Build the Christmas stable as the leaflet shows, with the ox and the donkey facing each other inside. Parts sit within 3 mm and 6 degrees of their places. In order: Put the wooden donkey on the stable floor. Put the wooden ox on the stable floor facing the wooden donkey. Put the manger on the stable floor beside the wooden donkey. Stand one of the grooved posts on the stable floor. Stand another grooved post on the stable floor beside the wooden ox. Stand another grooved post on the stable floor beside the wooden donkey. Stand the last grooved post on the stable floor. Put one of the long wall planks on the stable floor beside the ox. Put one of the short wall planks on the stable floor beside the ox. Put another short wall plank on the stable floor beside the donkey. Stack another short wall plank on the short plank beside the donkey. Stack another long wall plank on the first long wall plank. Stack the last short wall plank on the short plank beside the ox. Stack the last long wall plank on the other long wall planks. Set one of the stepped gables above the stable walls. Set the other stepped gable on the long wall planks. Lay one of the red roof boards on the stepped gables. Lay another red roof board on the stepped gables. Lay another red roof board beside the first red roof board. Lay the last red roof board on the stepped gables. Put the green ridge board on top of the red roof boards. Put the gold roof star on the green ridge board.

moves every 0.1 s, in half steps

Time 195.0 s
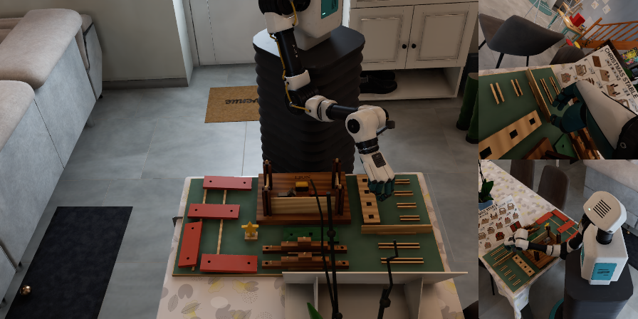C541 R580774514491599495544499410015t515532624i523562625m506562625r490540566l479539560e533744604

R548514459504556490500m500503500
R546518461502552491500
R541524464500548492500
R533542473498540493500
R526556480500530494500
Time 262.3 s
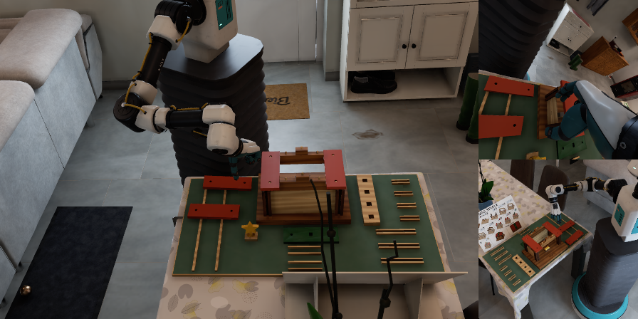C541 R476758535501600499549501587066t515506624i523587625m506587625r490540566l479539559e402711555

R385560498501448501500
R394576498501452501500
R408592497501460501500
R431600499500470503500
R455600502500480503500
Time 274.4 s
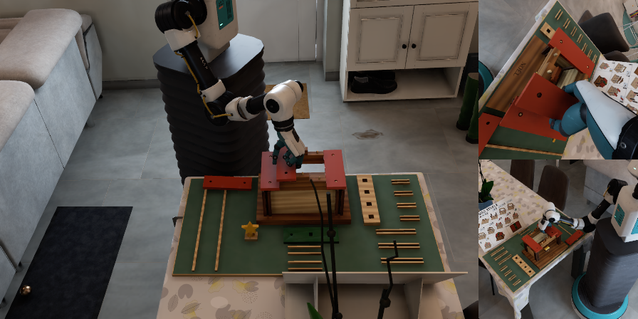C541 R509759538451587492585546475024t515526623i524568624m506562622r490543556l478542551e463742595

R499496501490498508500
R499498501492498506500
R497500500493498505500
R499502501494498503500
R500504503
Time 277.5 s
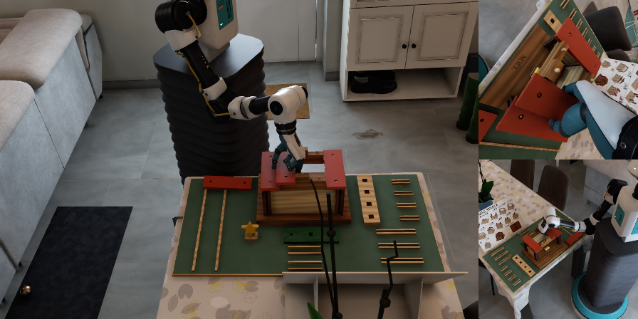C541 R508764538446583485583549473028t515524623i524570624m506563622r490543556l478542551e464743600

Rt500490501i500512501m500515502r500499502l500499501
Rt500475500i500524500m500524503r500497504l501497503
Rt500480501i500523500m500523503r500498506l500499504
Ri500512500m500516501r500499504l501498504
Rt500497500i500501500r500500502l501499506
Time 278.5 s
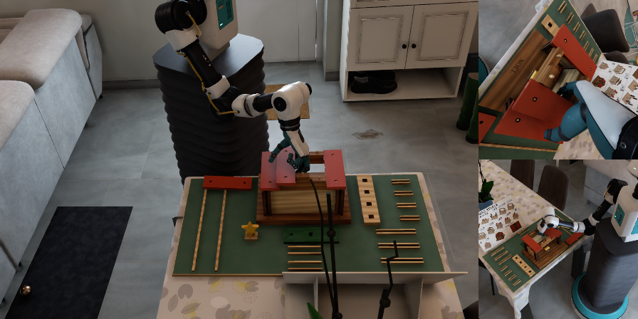C541 R512761538446583485583549473076t515501624i524592625m506592625r490540566l479539559e468742600

R533458508
R529458510
R519466509
R509480505
hold
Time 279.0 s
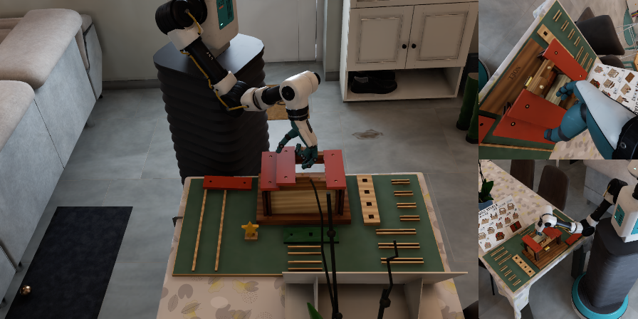C541 R517753540446583485583549473076t515501624i524592625m506592625r490540566l479539559e475737600

hold
R497492503505494491500
R496488502509488481500
R492482500513482471500
R489480503517480464500
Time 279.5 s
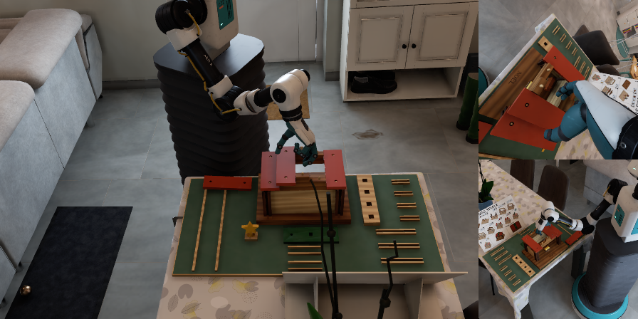C541 R517752539460591486591538484076t515501624i524592625m506592625r490540566l479539559e470739596

R486478504518478462500
R486480504519478464500
R483480504518478465500
R482482505517478467500
R474486511516478471500
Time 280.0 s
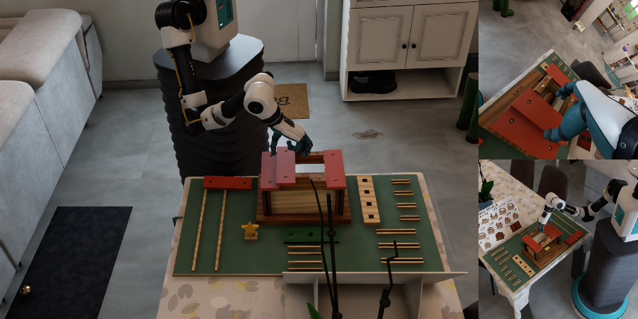C541 R515748540488599494599512504076t515501624i524592625m506592625r490540566l479539559e445741580

R463494517514474475500
R446504527511462485500
R434514534508452494500t500501500i500498500m500499500
R427520539506446500500t500505500i500496500m500497500r500500499l500500499
R424522539504444501500t500501500i500498500m500499500r499500500l501500500
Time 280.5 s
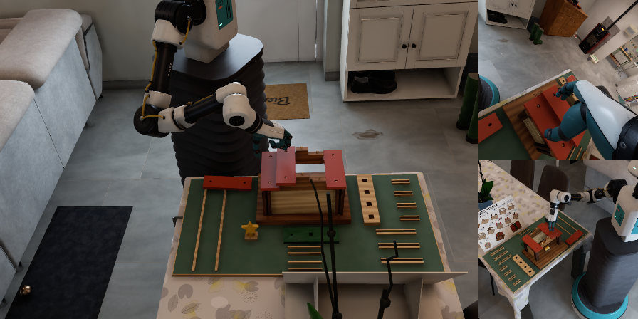C541 R499751548499600501590501543071t515504624i524589625m506591625r490540565l479539559e412727565

R425522538504444501500t500501500m500499500
R425522538506444503500i500501500r500500501l500500501
R425524538504444504500
R425524538503444503500
R423528538503442503500
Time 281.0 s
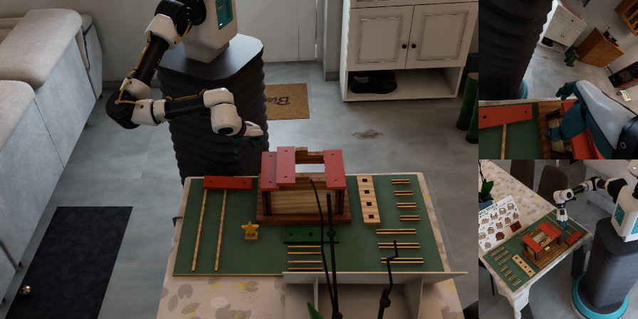C541 R480757557496600502559501580072t515504624i524590625m506590625r490540566l478539560e395710558

R424534536502444504500
R427548536502444504500
R430562536502446504500
R438580533502452504500
R446596527500460503500
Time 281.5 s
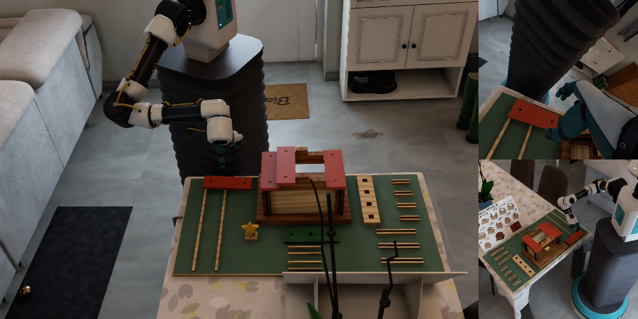C541 R462773565493600501518500598072t515504624i524590625m506590625r490540566l478539560e391714564

R463600520500472503500
R477592514499484504500
R490574508499492504500
R497552503499496501500
R500528500
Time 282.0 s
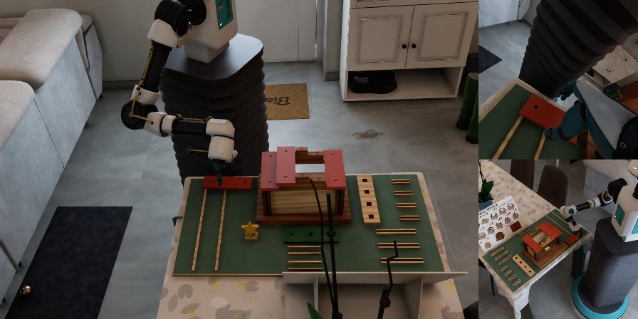C541 R457792568492600500506500600072t515504624i524590625m506590625r490540566l478539560e397733583

R501512501
hold
hold
R503496500
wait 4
R503500500
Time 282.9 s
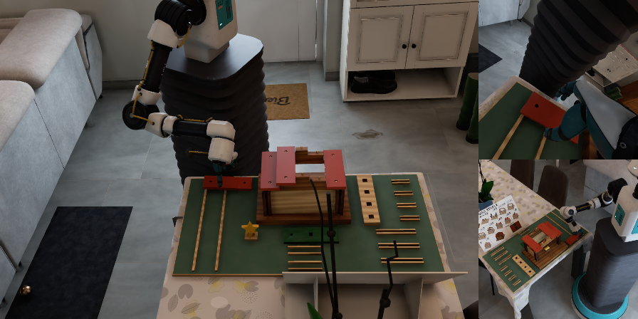C541 R457793567492600500507501600072t515504624i524590625m506590625r490540566l478539560e397734584

hold
hold
hold
R503514503
R503528503
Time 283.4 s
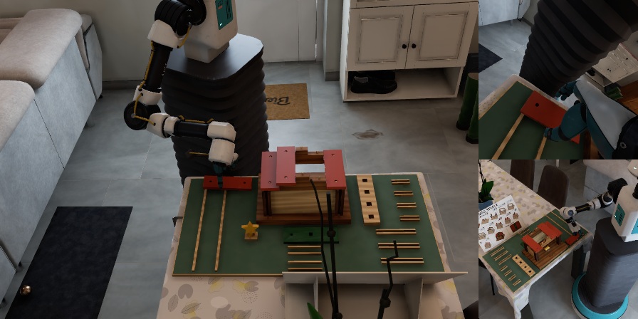C541 R457795567492600500507501600072t515504624i524590625m506590625r490540566l478539560e398735585

R503536503
R501532501
R501520501
hold
hold
Rt500505500i500494500m500495500
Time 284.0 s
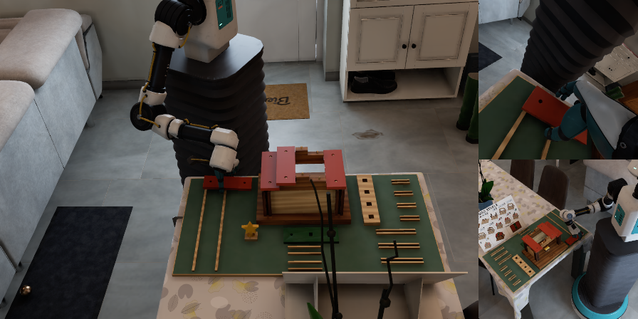C541 R458801567492600500507501600072t515504624i524590625m506590625r490540566l478539560e402739589

hold
Ri500494500m500495500
Rt500504500i500494500m500495500
Rt500504500i500494500m500495500
Rt500504500i500495500m500495500
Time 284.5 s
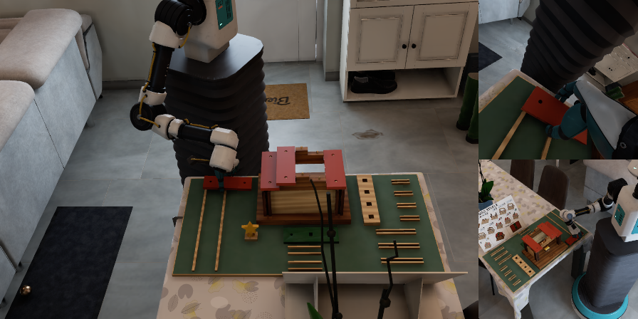C541 R458801567492600500507501600057t515510624i524581625m506583625r490540566l478539560e402739589

Rt500499500i500500501m500495500
Ri500501500m500495500
Rt500505500i500498500m500499500l500500499
Rt501513499i499494499m500497499r500500497l501500498
Rt501520498i499491499m500494498l501500497
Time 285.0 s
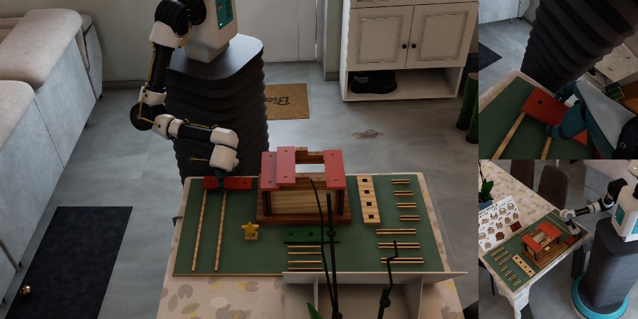C541 R458801568492600500507501600055t515510624i524580625m506580625r490540566l478539559e402739589

Ri499491499m500492498r500500497
Rt501518498i499490499m500491498r500500497l501500497
R501496501i499489499r500500497
R501492501t501518498r500500497l501501498
R501480501r500500497l500500498
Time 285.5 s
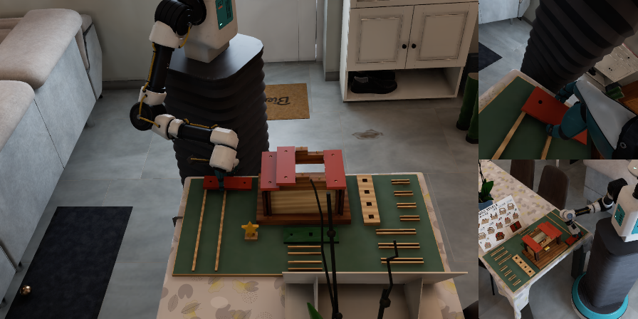C541 R458801568492600500507501600053t515511624i524579625m507580625r490540561l479539555e402739589

R501468501
R501462501i499490499r500501497l500500498
R501466501
R501478501
Rr499501499l500501499
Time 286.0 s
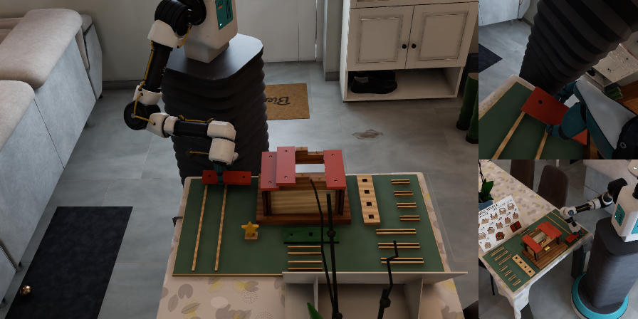C541 R457794568492600500507501600053t515511624i524579625m507580625r491541558l479540553e398735585

R503496500
hold
Rr500501499l500501499
R501482501
R501454501
R506422500500502500500
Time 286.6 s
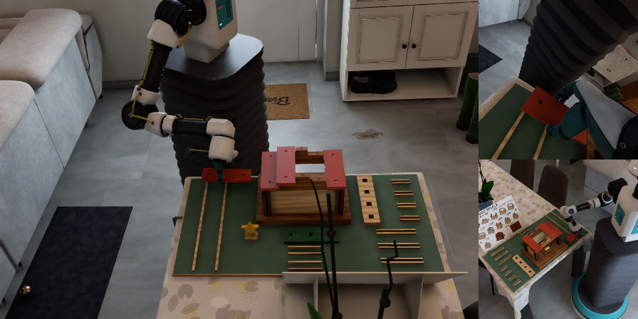C541 R458790567492600500507501600053t515511624i524579625m507580625r490542556l478541551e396733582

R510396498500504500500
R517380496500508500500
R524378495501514499500
R535380491501520499500
R552384488501528499500
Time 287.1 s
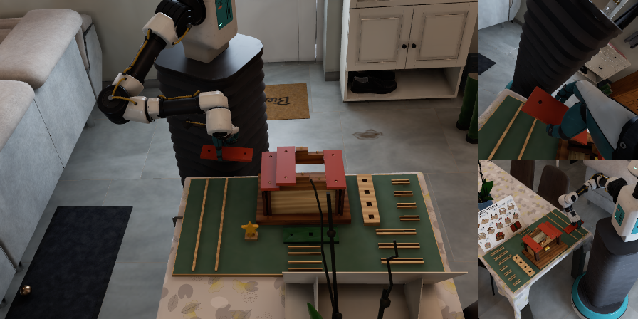C541 R462762566492600500515501599053t515511624i524579625m507580625r490542556l478541551e389702557

R570394482500536497500
R585416475501546496500
R596440471501554496500
R603466469501558496500
R606484469498558496500
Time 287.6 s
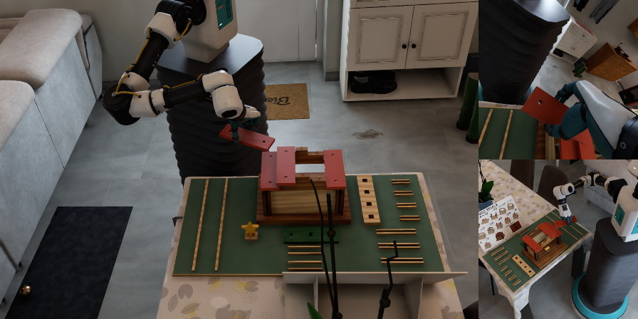C541 R482743560495600503553500585053t515511624i524579625m507580625r490542556l478541551e398704553

R607494468497558497500
R606496469497558497500
R606496469497558497500
R605498468494558497500
R603498469494558497500
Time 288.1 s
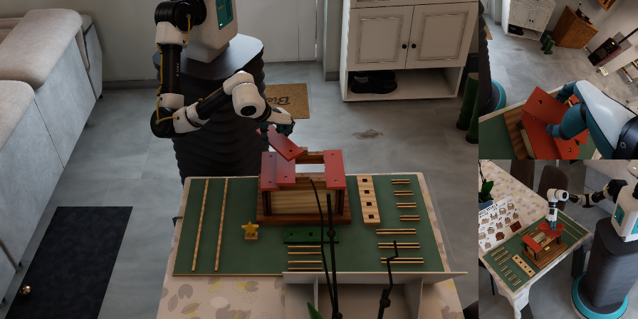C541 R506742552498600503585500553053t515511624i524579625m507580625r490542556l478541551e428733567

R603502469494558497500
R603508469496558499500
R595520473494554500500
R582534478494548500500
R566544484494538500500
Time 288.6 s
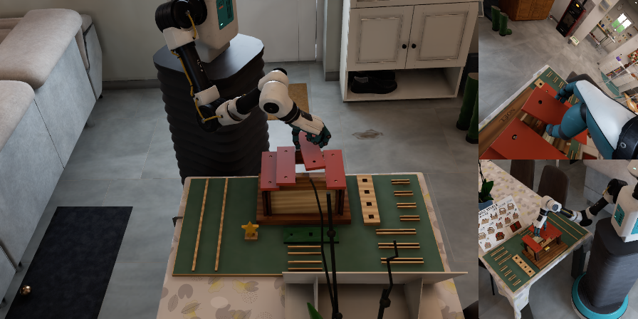C541 R533747544500600501600500504053t515511624i524579625m507580625r490542556l478541551e459740585

R539546490494524500500
R518536495494512500500
R504522498
hold
hold
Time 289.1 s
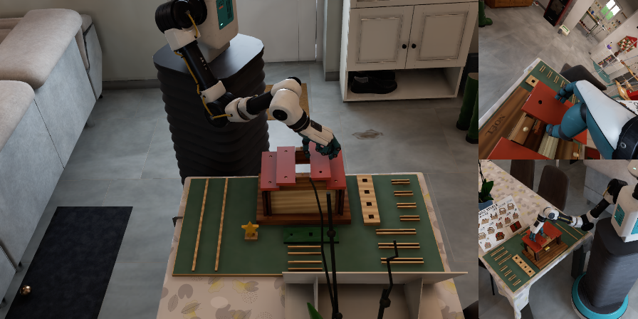C541 R538755542500600499600500493053t515511624i524579625m507580625r490542556l478541551e463741591

hold
hold
hold
R497496506
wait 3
R497496500501502501500
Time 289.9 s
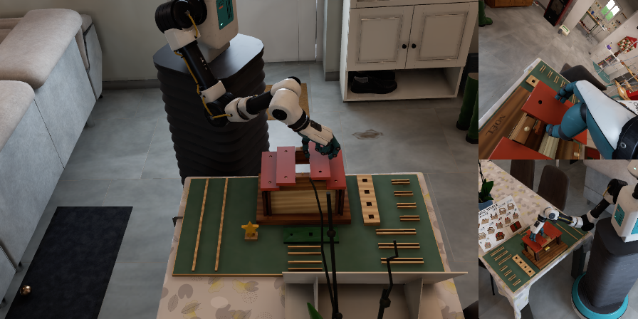C541 R538755542500600498600500493053t515511624i524579625m507580625r490542556l478541551e463741591

R496494499
hold
R497498503
R499502504
R499506504
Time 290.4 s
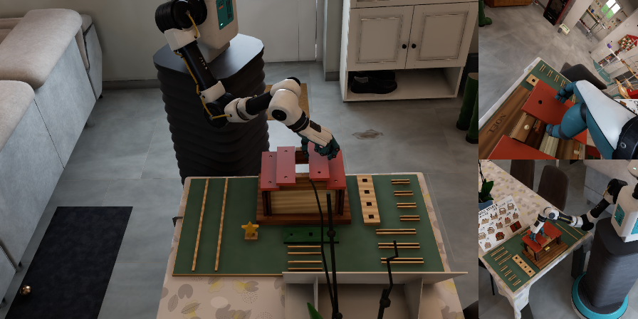C541 R538755542499600499600500492053t515511624i524579625m507580625r490542556l478541551e463741591

R500510503
R500514503
R500514503
R500512503
hold
